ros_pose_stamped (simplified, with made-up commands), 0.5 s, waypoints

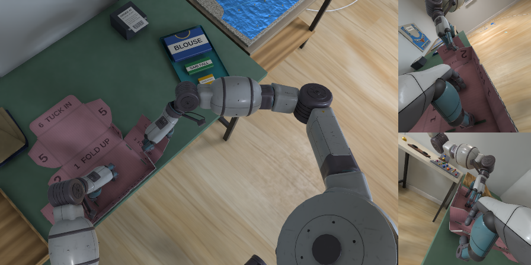R 707 -84 64, 2 12 -99, 13 98 13, 18, tips 24 29 133, 26 80 136, 8 54 93. L 727 159 23, 1 0 -100, -16 99 0, 75, tips 21 -10 153, 30 -106 154, 6 -105 154. Base. Camera 312 320 1509, 20 -35 -91, -71 -70 11
right_pose: {position: {x: 0.7068, y: -0.0838, z: 0.0644}, orientation: {x: 0.066, y: 0.996, z: 0.063, w: 0.005}}
right_gripper: {position: 0.0180}
right_thumb: {thumb_x: 0.0240, thumb_y: 0.0288, thumb_z: 0.1332}
right_index: {index_x: 0.0258, index_y: 0.0805, index_z: 0.1356}
right_middle: {middle_x: 0.0084, middle_y: 0.0540, middle_z: 0.0927}
left_pose: {position: {x: 0.7271, y: 0.1595, z: 0.0225}, orientation: {x: -0.081, y: 0.997, z: -0.001, w: 0.005}}
left_gripper: {position: 0.0754}
left_thumb: {thumb_x: 0.0213, thumb_y: -0.0099, thumb_z: 0.1531}
left_index: {index_x: 0.0295, index_y: -0.1062, index_z: 0.1544}
left_middle: {middle_x: 0.0058, middle_y: -0.1052, middle_z: 0.1542}
base: {forward: 0.0000, left: 0.0000, turn_left: 0.000}

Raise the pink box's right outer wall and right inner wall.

right_pose: {position: {x: 0.7081, y: -0.0923, z: 0.0589}, orientation: {x: -0.005, y: 0.999, z: 0.034, w: -0.002}}
right_gripper: {position: 0.0131}
right_thumb: {thumb_x: 0.0243, thumb_y: 0.0299, thumb_z: 0.1335}
right_index: {index_x: 0.0267, index_y: 0.0708, index_z: 0.1356}
right_middle: {middle_x: 0.0084, middle_y: 0.0541, middle_z: 0.0921}
left_pose: {position: {x: 0.7263, y: 0.1616, z: 0.0026}, orientation: {x: -0.084, y: 0.996, z: 0.004, w: -0.001}}
left_gripper: {position: 0.0745}
left_thumb: {thumb_x: 0.0242, thumb_y: -0.0105, thumb_z: 0.1535}
left_index: {index_x: 0.0305, index_y: -0.1009, index_z: 0.1550}
left_middle: {middle_x: 0.0048, middle_y: -0.1111, middle_z: 0.1556}
